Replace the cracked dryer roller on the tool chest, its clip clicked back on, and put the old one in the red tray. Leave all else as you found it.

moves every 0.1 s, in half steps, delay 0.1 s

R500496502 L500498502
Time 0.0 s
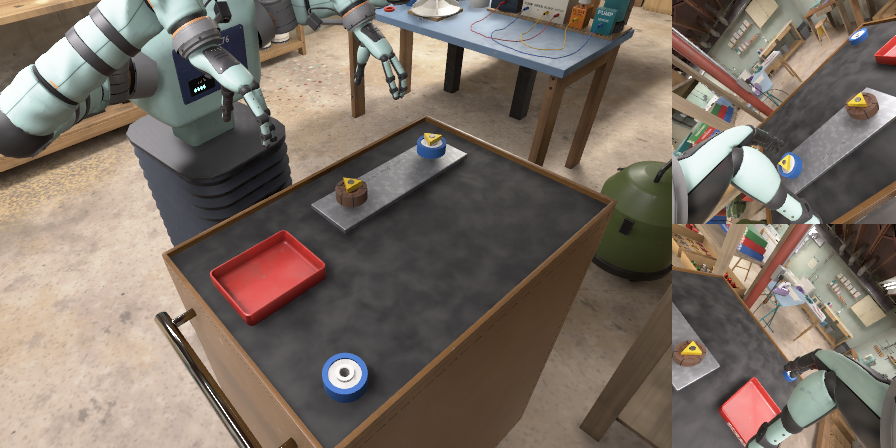C542 R462582397500600500574500433081t513490603i518589604m503590605e382574391 L512601462500600500426500567081t513510603i518411604m503410605e529575542

B502496500
B507486500
R497500497 L497496497 B514473500
L493498488 B519462500
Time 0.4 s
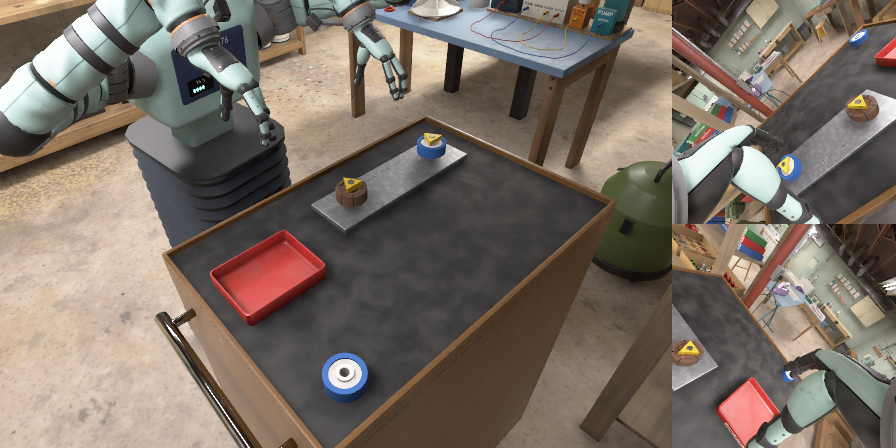C542 R461581393500600499574500433081t513490603i518589604m503590605e381574385 L511601457500600499426500567081t513510603i518411604m503410605e527575535

R490504481 B523454500
B526449500
B526449500
B523453500
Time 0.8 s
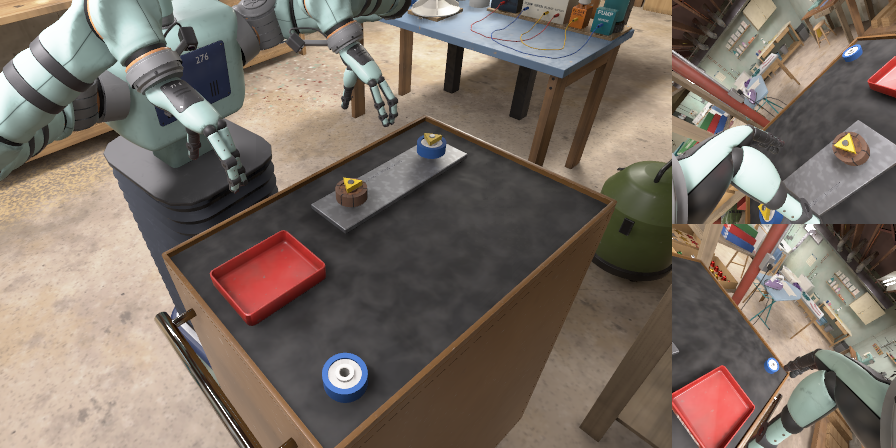C542 R454582366500600500574500433081t513490603i518589604m503590605e374574362 L504601431500600501426500567081t513510603i518411604m503410605e521575512

B519461499
B514472499
B508485500
hold
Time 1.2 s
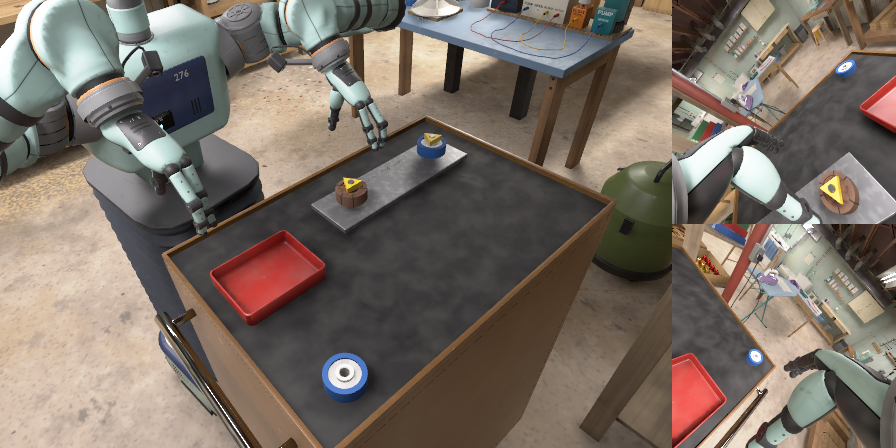C542 R449582352500600501574500433081t513490603i518589604m503590605e370573348 L500601417500600501426500567081t513510603i518411604m503410605e517575499

hold
hold
hold
hold
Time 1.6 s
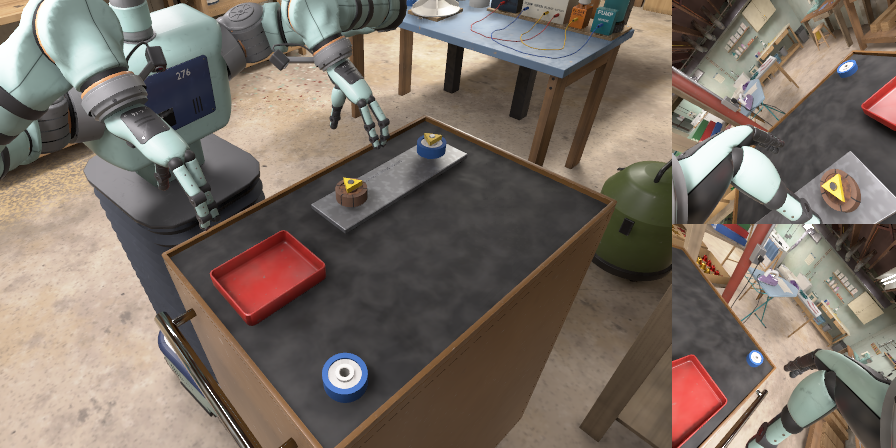C542 R450582354500600500574500433081t513490603i518589604m503590605e370574348 L501601419500600500426500567081t513510603i518411604m503410605e517575498

R497500495
hold
hold
L499500506500498500500m500501500
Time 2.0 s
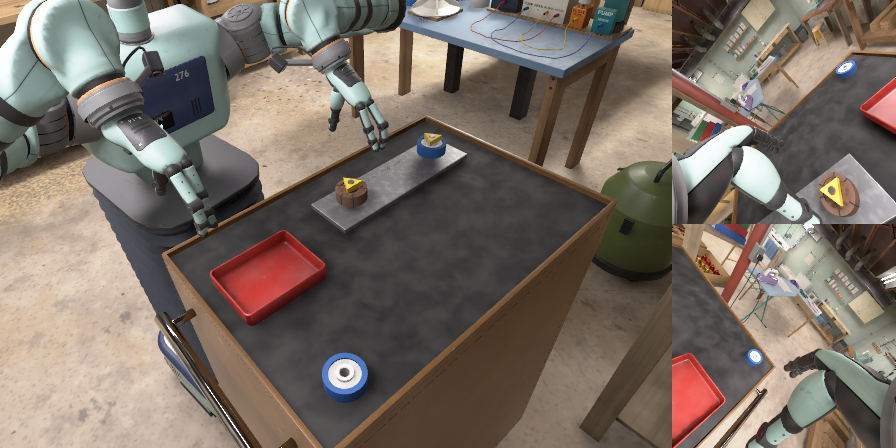C542 R450582353500600500574500433081t513490603i518589604m503590605e370574348 L500601418500600500426500567081t513510603i518411604m503410605e517575498

L497512503500490500500t500494501i500506501m500506500
L496526501500480500500t500489501i500511501m500512500
L494532501500474500500t500489501i500512501m500512500
L494536501500472500500t500488500i500511500m500512500
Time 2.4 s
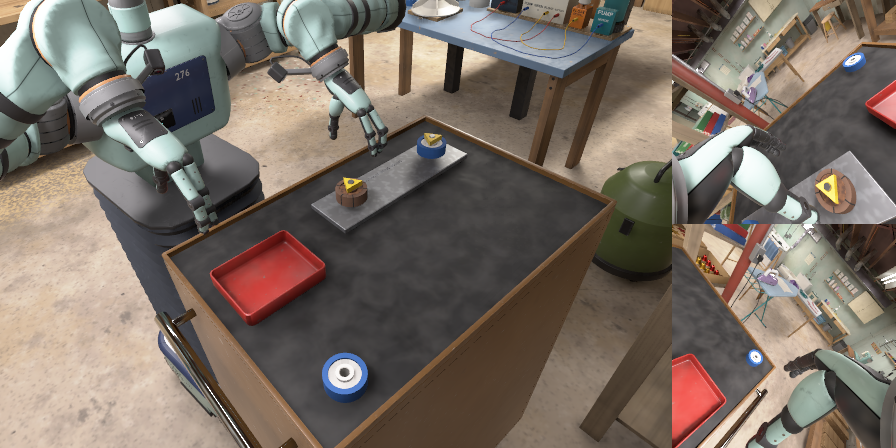C542 R450582353500600500574500433081t513490603i518589604m503590605e370574348 L500606418500600500417500557067t513501605i518421606m503421605e516574497

L493538503500472500500t500489500i500511500m500512500
L493536503499472498500t500489500i500510500m500510500
L493530503500476500500t500489500i500506500m500504500
L495524503500480500500t500499500i500501500m500501500
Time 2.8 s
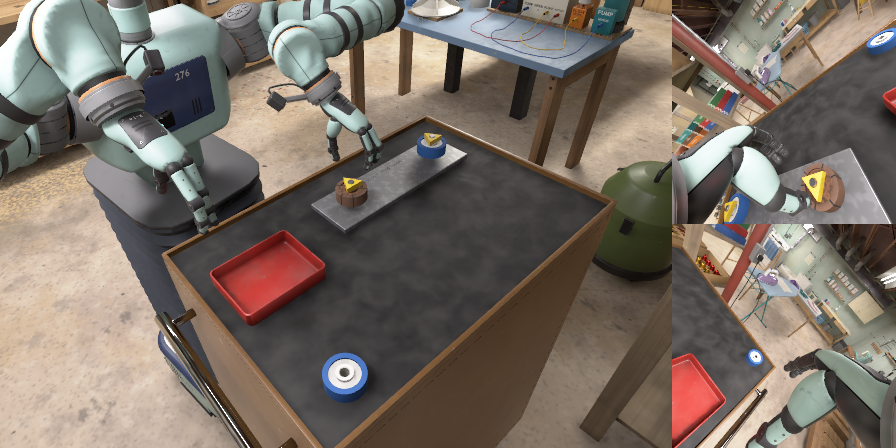C542 R450582353500600500574500433081t513490603i518589604m503590605e370574348 L499615418500600500408500539043t513488605i518433606m504432605e515573492

L495514503500488500500t500499500i500502500m500501500
L496504501500496500500t501485497i500512498m500507499
L500500502500498500500t500499500i500501500m500502500
L499498504
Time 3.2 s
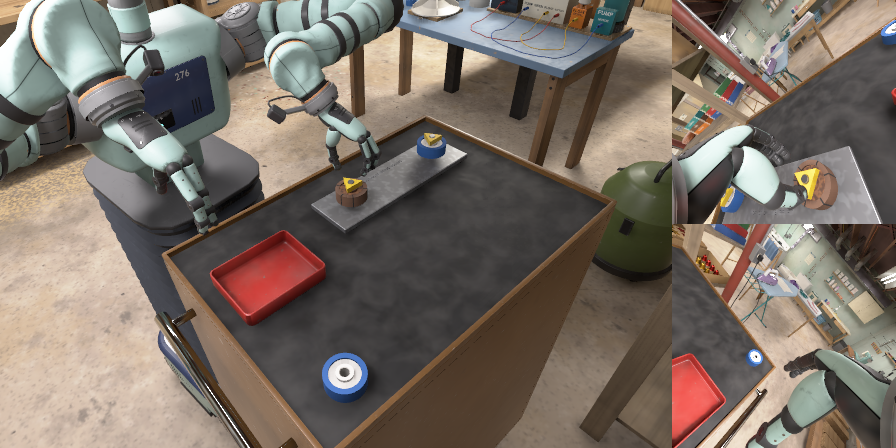C542 R450582353500600500574500433081t513490603i518589604m503590605e370574348 L498617418500600500406500533029t513480604i518440605m504436605e515572490

hold
hold
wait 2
L499496504
L497494503
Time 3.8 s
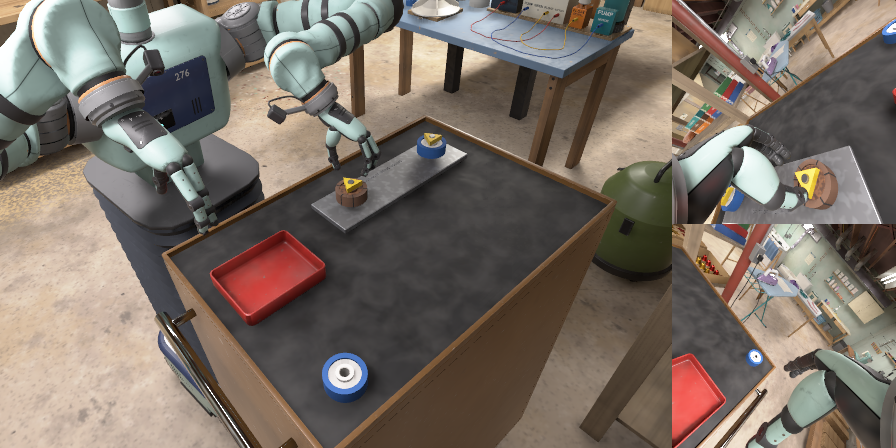C542 R450582353500600500574500433081t513490603i518589604m503590605e370574348 L498617418500600500406500533039t513487605i518434606m504435605e515572491

hold
hold
hold
L500514500t500499500i500501500m500501500
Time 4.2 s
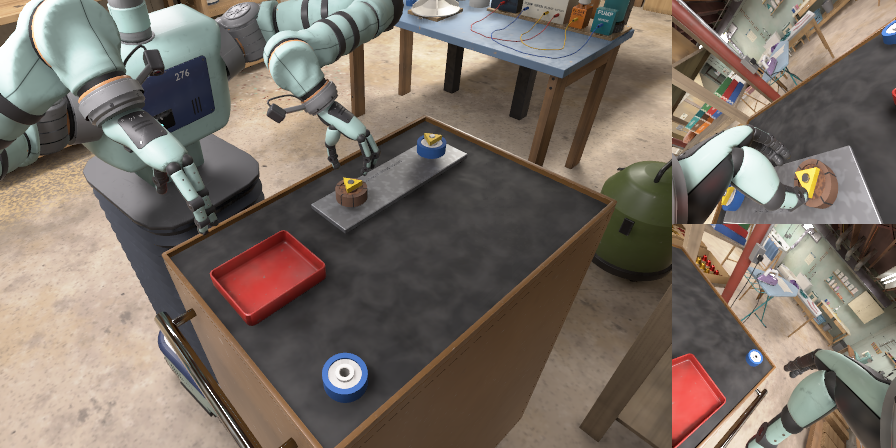C542 R450582353500600500574500433081t513490603i518589604m503590605e370574348 L498617418500600500406500533039t513487605i518434606m504435605e515572490

L501532496t500497500i500503500m500503500e504536491
L500536498t500496500m500501500
L500532502t501489498i500507499m500503499
L498516501t500497500i500503500m500501500
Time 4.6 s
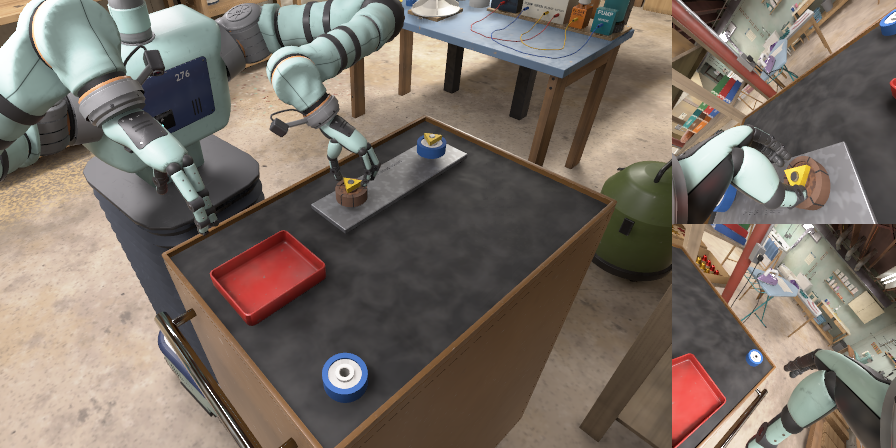C542 R450582353500600500574500433081t513490603i518589604m503590605e370574348 L499624418500600500406500533032t513482604i518438605m504437605e515578489

L498502501t500501500i500499500m500501500
Lt499505500i500498500
Lt500499500i500503500m500502500
R500498502 Lt500496500i500505500m500505500
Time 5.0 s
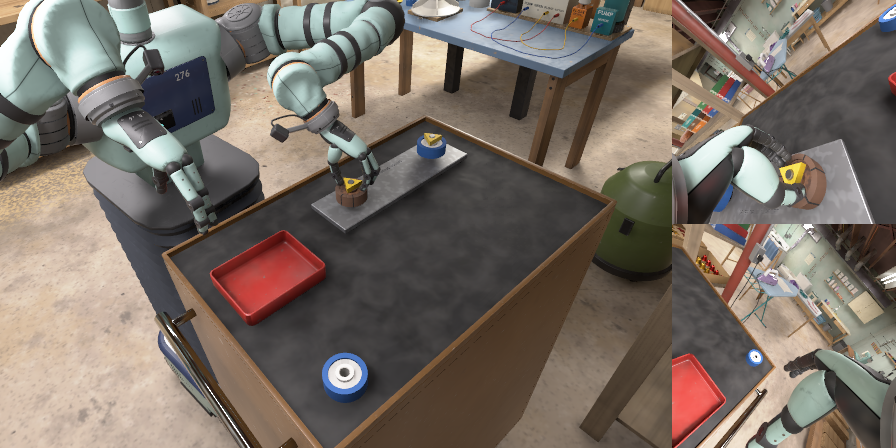C542 R450582353500600500574500433081t513490603i518589604m503590605e370574348 L498625418500600500406500533032t513483604i518439605m504438605e515578489

Li500505500
Lt500496500i500505500m500505500
Lt500499500i500505500m500505500
Lt500501500i500506500m500505500
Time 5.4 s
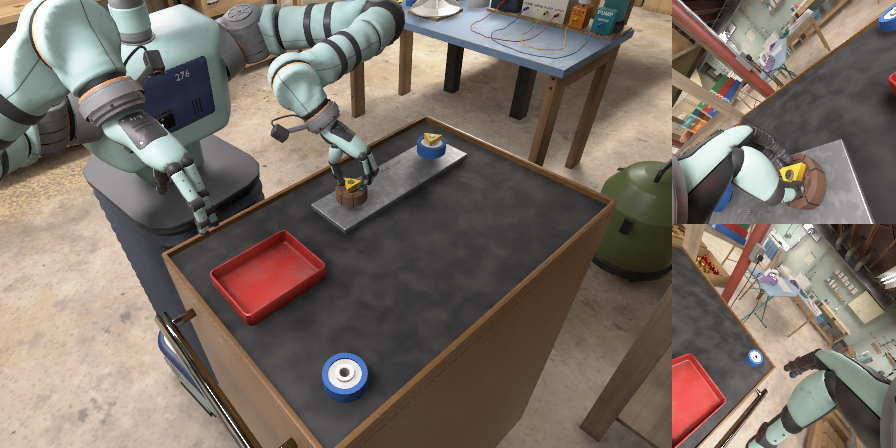C542 R450582353500600500574500433081t513490603i518589604m503590605e370574348 L498625418500600500406500533022t513479604i518444606m504444605e515578489

Li500506500m499500500
Li500507499m500499500
L497498503i500508499
Li500509499
hold
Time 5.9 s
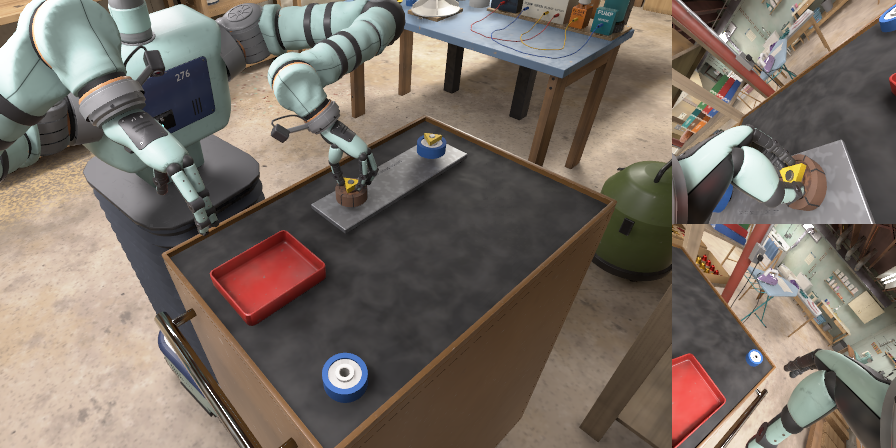C542 R450582353500600500574500433081t513490603i518589604m503590605e370574348 L499625417500600500406500533021t513480604i519449607m503444605e516578489

Li499510499
Lt501491499i498509497m500503499
Lt501483496i498514494m500506498
Lt502478493i498517491m500508497
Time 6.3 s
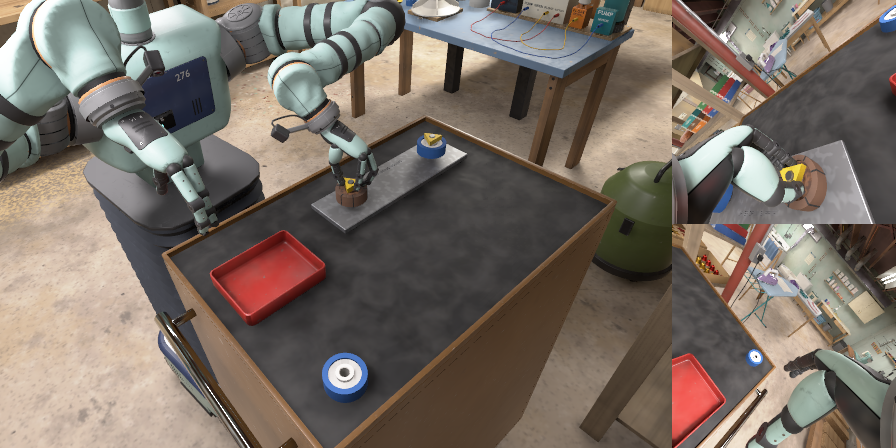C542 R450582353500600500574500433081t513490603i518589604m503590605e370574348 L498625417500600500406500533018t513478604i519451607m503445605e515578489

Li498517492
Lt502478493i497517493m501508498
Lt502479493m501508497
hold
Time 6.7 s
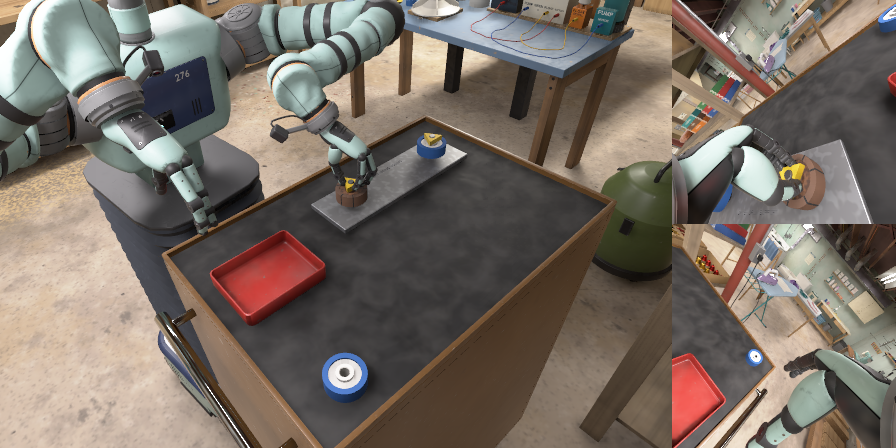C542 R450582353500600500574500433081t513490603i518589604m503590605e370574348 L498625417500600500406500533015t511477604i518452606m503445605e515578489

L501496506500498500500
L499494506499486496500
L499494506496474489500
L496494507497468485500
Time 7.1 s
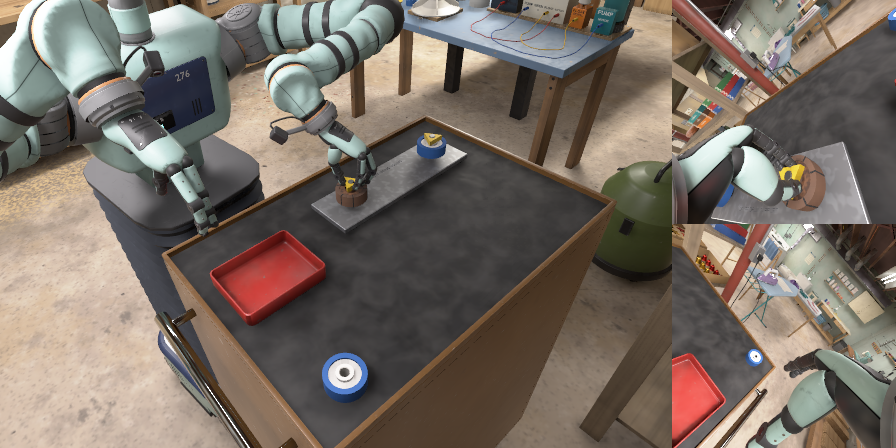C542 R450582353500600500574500433081t513490603i518589604m503590605e370574348 L498625417504600499403504523015t511477604i518453606m503445605e514575486

L493494504499468485500e469432458
L491496504501470488500e434374448
L496494507499470487500t506480493m501510496e400344444
L500490508498478489500e422398463
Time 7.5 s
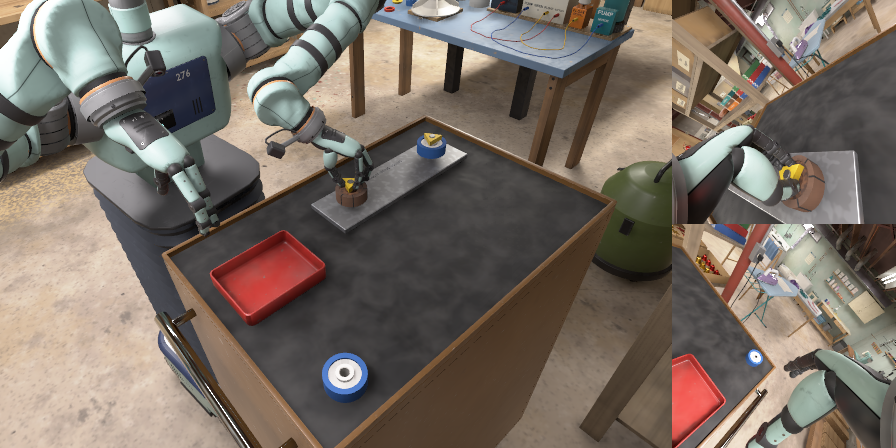C542 R450582353500600500574500433081t513490603i518589604m503590605e370574348 L498625417514599500401514501015t510475604i518452606m503444606e500550475

Le468464486
L503496507
hold
R502498509t500502501i500498501m500497500 L501494506
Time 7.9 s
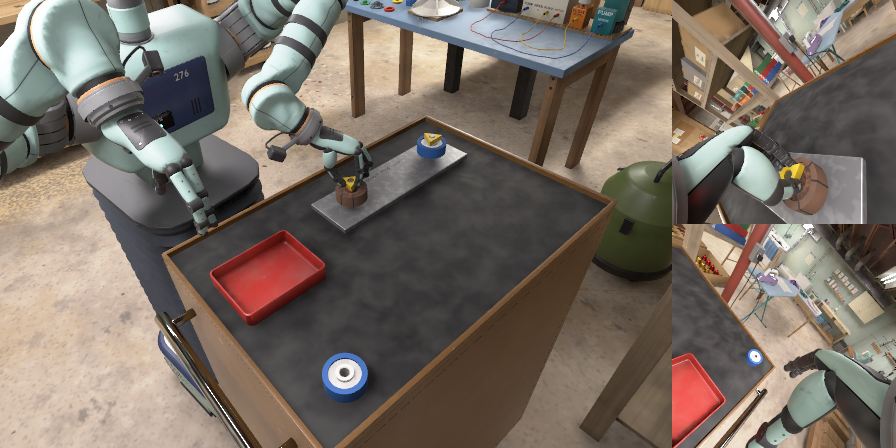C542 R450582353500600500574500433081t513490603i518589604m503590605e370574348 L498624417516599501401516497015t513476604i518452606m503445605e496546474

R510502521t500505501i500495501m500495500 L499484504
R524506538500498500500m500495500 L501472506500502500500
R540510559500496500500t500505501m500499500 L513464513500510502500t503483495i499515494m501508497
R551516572500494500500t500512502i500494502m500497501 L532462520500516502500t502486496i499513495m501506498
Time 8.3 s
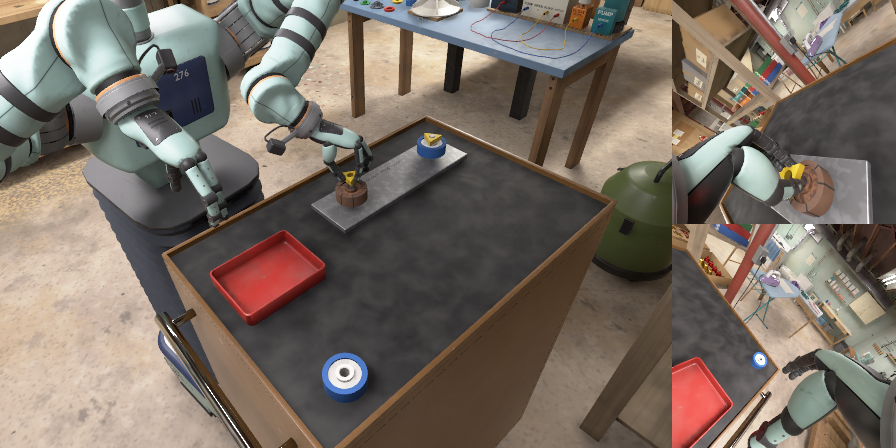C542 R455584360500600500575500434077t513495604i518584605m503585605e376573349 L499619418515599500401515500015t512476604i519452606m502445605e497543478

R557520579500494500500t500501500i500499500m500499500e572504515 L558472532501522504500t502485496i498514495
R559520580500494500500t500498500e577504520 L577484541501528504500t502482495i497514494m501507498
R559520580500494500500i500502499e575504524 L586490547501530504500t503480493i498516493m501508497
R555520581500494498500e572506527 L587488547501530504500t505478493
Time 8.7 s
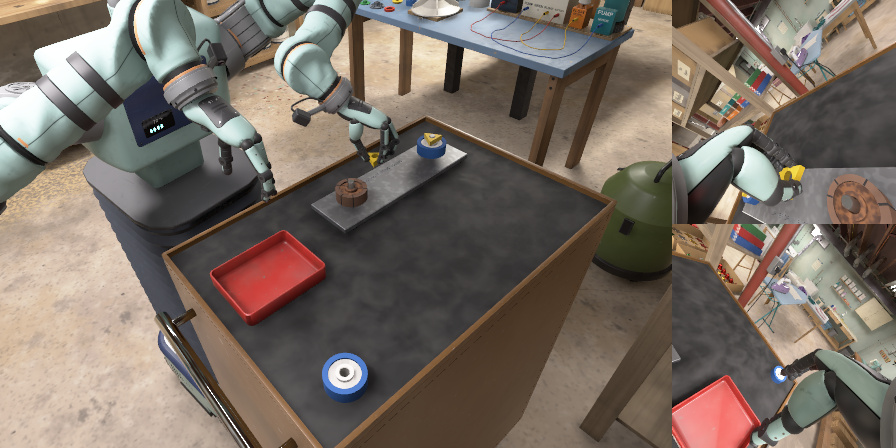C542 R468589377499600500578501437073t513496605i518580607m503584605e392572353 L515615426511599499403511519014t510477604i520455606m503445605e508549499

R553520580500494498500e572502533 L586488547501530504500t505477492m501510496
R553520578e573506538 L582490546501530504500t506480493m501511496
R553520578500496498500 L580490544501528504500
R554520576500494498500 L577490541501526504500t507483494i493512494
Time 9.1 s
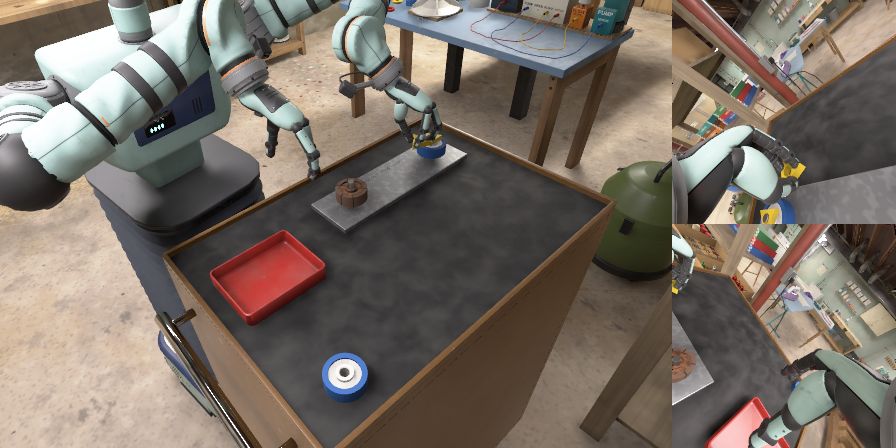C542 R481594395499600500580500440074t513495605i518580607m503584605e408572362 L533614436507600498409507541007t510471603i523458605m502445606e512558521

R554520576500494498500 L560490533500522502500
R552522576500494498500e567518557 L540492522500516500500
R549530571500494498500e561532555 L518494510500508500500
R545542564500494498500 Lt508487496i496512495
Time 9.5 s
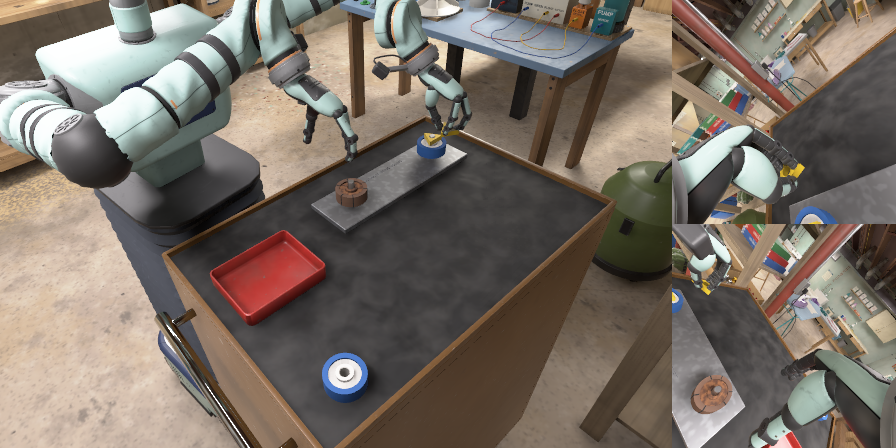C542 R493600411499600500583500444074t513495605i518580607m503584605e422575374 L543613441505600497414506551008t509471603i521457605m502444606e511560528

R532560549500494498500 Lt509490497i496510496m502511496
R518570529500494498500 Lm502512495
R505562512 Li494511495
R499544504500498498500 Lt509488496m502509496
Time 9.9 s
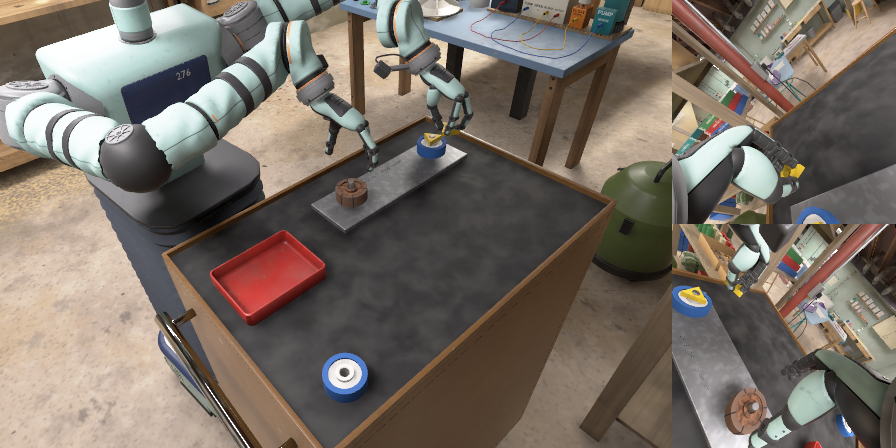C542 R499614419499600500585500447074t513495605i518581607m503584605e427584379 L543613441505600497414506551010t511473604i521456606m502444606e511560528

R496522501 Li496512495m502511495
hold
R496498499
hold
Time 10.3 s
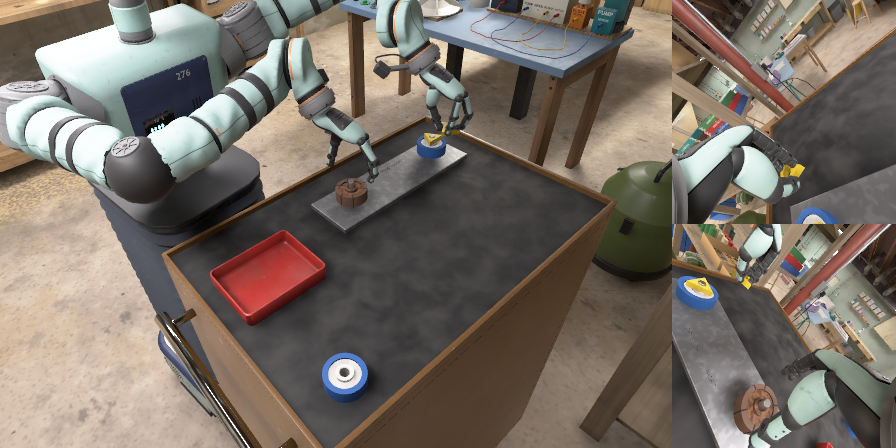C542 R498618419500600499585500447074t513495605i518581607m503584605e427587379 L543613441505600497414506551011t512473604i520455606m502445606e511560528

hold
hold
R496494499 L496496499
R494492499 L494496499
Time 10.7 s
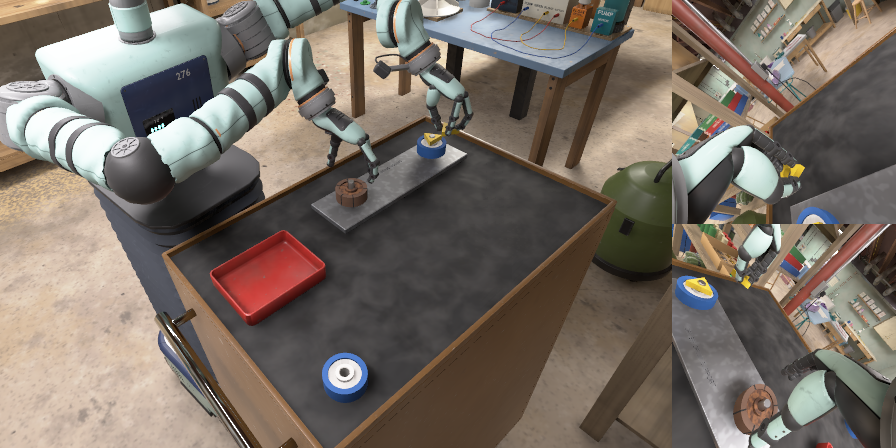C542 R498618419500600500585500447074t513495605i518581607m503584605e426587378 L543613441505600497414506551011t512474604i520454607m502445606e511560528

L494496499
hold
L496496499
hold
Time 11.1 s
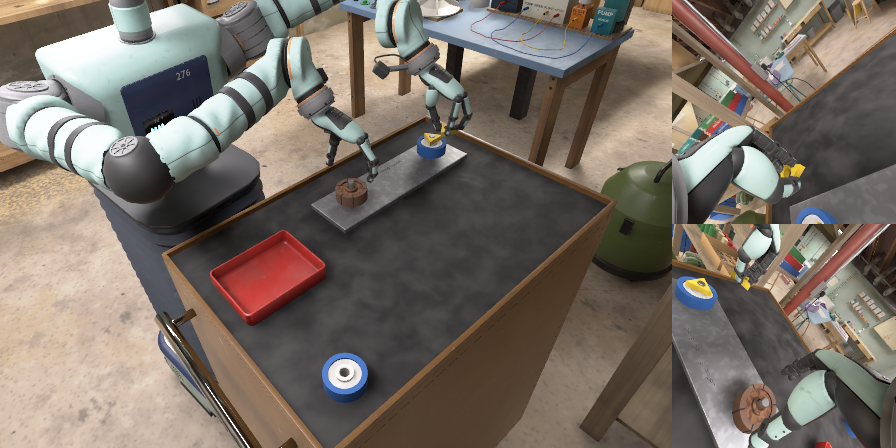C542 R498617419500600500585500447074t513495605i518581607m503584605e426586378 L543613441505600497414506551012t512474604i520454607m502446605e511560528

R496502499
R497516497
R497530495m500499500
R497540497t500501500i500504499
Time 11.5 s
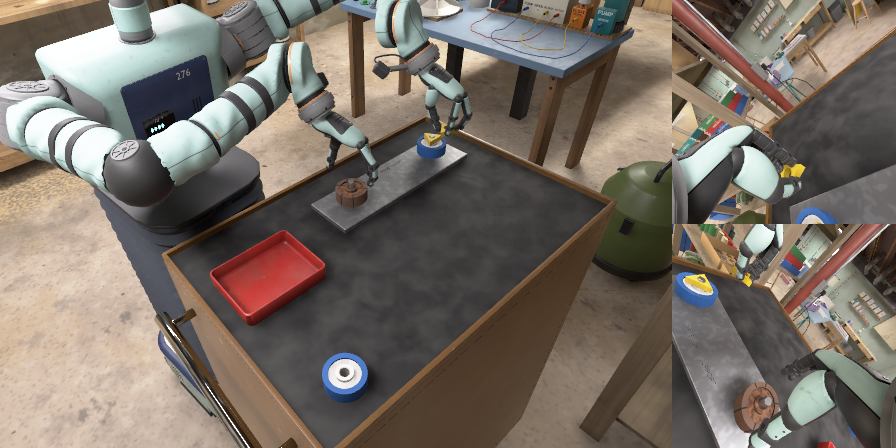C542 R498621418500600500585500447075t513495605i518581607m503584605e426589378 L543613441505600497414506551012t513474604i520454607m502446605e511560528

R496542499t500499499i500506498
R496536499t500501500i500501499m500499500
R496526501i500499499
R496514501t500501500i500499499
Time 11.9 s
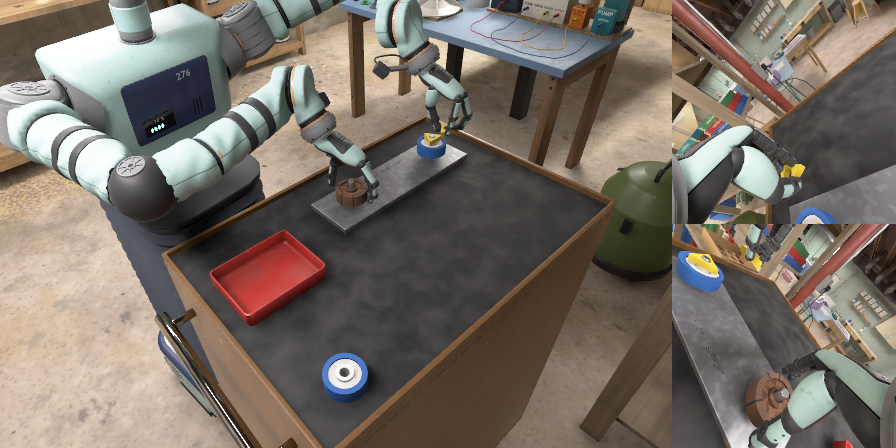C542 R498630418500600500585500447073t513496605i517581607m503583605e425594377 L543613441505600497414506551012t513475604i520453607m502446605e511560528

Ri500502499 Li496516493m502509497
hold
Rt500504500i500505498m500496500
Ri500508498m500495500 Li498515494
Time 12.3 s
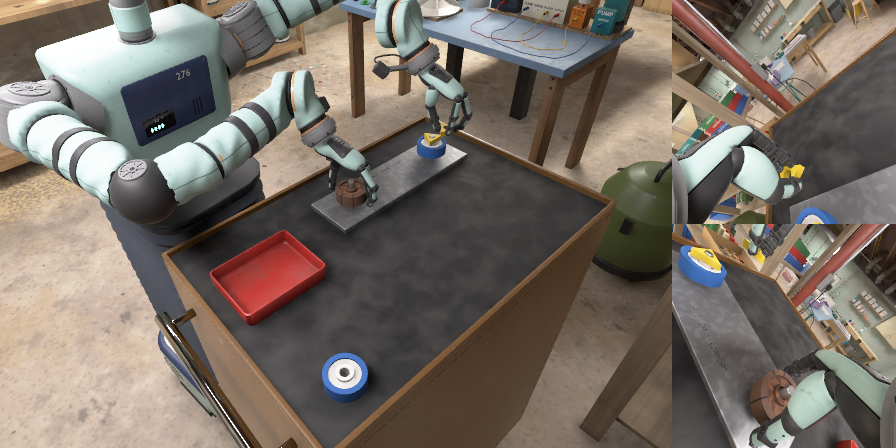C542 R498630418500600500585500447070t513498605i517579607m503582605e425595377 L543613441505600497414506551014t513476604i518454606m501446606e511560528

Rt500504500m500495500
Rt500503500m500495500
Rt500503500m500495500
Rt500503500m500495500
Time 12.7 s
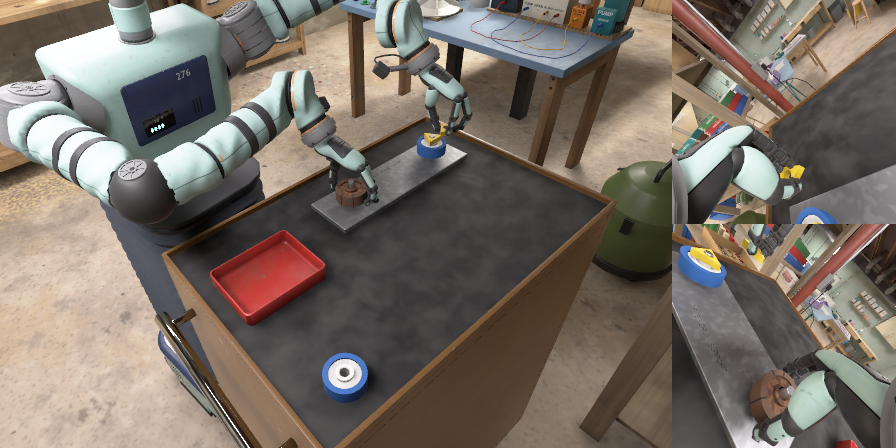C542 R498630418500600500585500447066t513502605i517587605m504575605e425595377 L543613441505600497414506551014t512476604i518454606m502446606e511560528

Rt500503500m500495500
Rt500503500m500495500
Rt500503500m500495500
Rt500504500i500497501m500499500
Rt500511500i500493502m500497499
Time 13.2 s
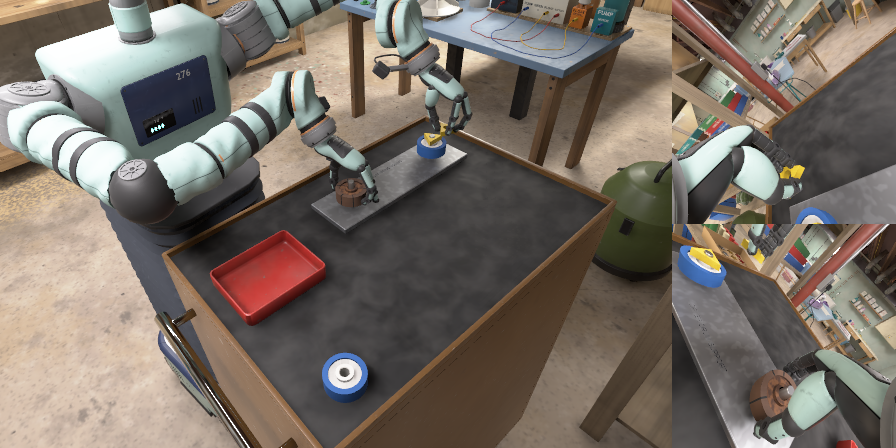C542 R498630418500600500585500447062t513504605i517587605m503571605e425595377 L543613441505600497414506551014t512476604i518454606m502446606e511560528

Rt500517499i500489503m500495499
Rt500515499
Rt500515499i500493501m500493499
Rm500491499
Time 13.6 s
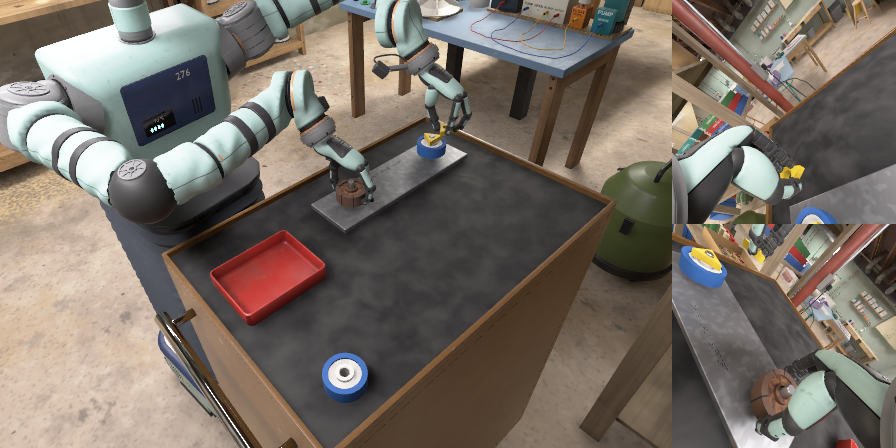C542 R498630418500600500585500447054t513507605i517575608m503572605e425595377 L543613441505600497414506551014t512476604i518454606m502446606e511560528

Rt500515499 Lt505485495i499514494
Ri500499500
R498490500
R498468500
R499448498e502478500
